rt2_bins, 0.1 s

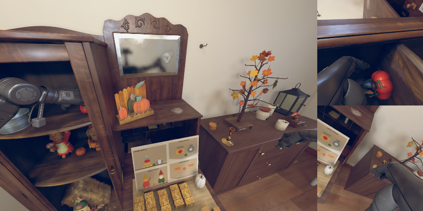R 314 -397 487, 0 0 -100, 99 14 0, 96, tips 15 -12 123, 21 106 124, 4 106 125, -13 107 122, -28 104 102. L 534 434 532, 65 43 -63, -55 83 -1, 96, tips 17 16 121, 21 -106 124, 4 -110 124, -12 -111 119, -28 -108 100. Base. Camera 83 6 768, 89 6 -45, 7 -100 0

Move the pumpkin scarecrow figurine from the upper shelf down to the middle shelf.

0 128 128 128 128 128 128 0 128 128 128 128 128 128 128 128 128 128 128 128 128 128 128 128 128 128 128 128 128 0 128 128 128 128 128 128 128 128 128 128 128 128 128 128 128 128 128 128
